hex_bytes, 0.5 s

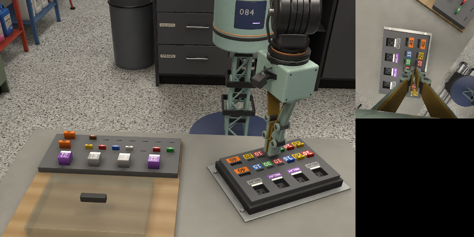R 236 593 781, 0 100 0, -36 0 93, 4. Base. Camera 659, 0 55 84, 100 0 0

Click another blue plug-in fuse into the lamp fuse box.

80080089F800800800FFF800800800
